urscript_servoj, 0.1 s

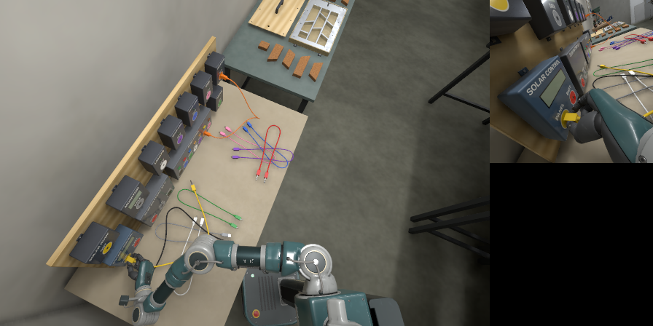R joints 80 12 -121 56 -136 96 21, 696 -230 105, 74 -45 -50, -52 -86 0, 0, tips 11 43 121, 15 67 125, 7 45 63, -10 43 56, -22 42 50. Torso joints 780. Base. Camera 331 -169 1211, -11 -39 -91, -99 9 9
servoj([1.3903, 0.2154, -2.1093, 0.9741, -2.3697, 1.6790, 0.3680])
rq_move(255)
set_thumb([0.011, 0.043, 0.121])
set_index([0.015, 0.067, 0.125])
set_middle([0.007, 0.045, 0.063])
set_ring([-0.010, 0.043, 0.056])
set_little([-0.022, 0.042, 0.050])
set_torso([0.780])
set_base([0.000, 0.000, 0.0000])

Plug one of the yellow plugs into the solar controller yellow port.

servoj([1.3887, 0.2141, -2.1139, 0.9582, -2.3838, 1.6629, 0.3686])
set_thumb([0.021, 0.077, 0.099])
set_index([0.025, 0.019, 0.098])
set_ring([-0.011, 0.043, 0.056])
